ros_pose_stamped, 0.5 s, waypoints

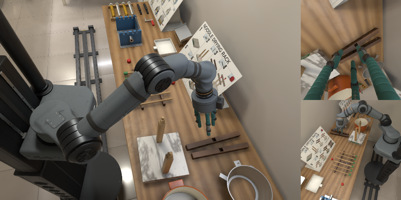R 649 99 115, 28 -22 -93, 83 54 12, 53. Base. Camera 384 -323 900, 1 58 -82, 100 4 3
pose: {position: {x: 0.6495, y: 0.0988, z: 0.1146}, orientation: {x: 0.479, y: 0.859, z: -0.031, w: 0.178}}
gripper: {position: 0.0535}
base: {forward: 0.0000, left: 0.0000, turn_left: 0.000}

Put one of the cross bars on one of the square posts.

pose: {position: {x: 0.6936, y: 0.0833, z: 0.0779}, orientation: {x: 0.375, y: 0.927, z: -0.002, w: 0.017}}
base: {forward: -0.0001, left: -0.0001, turn_left: 0.000}
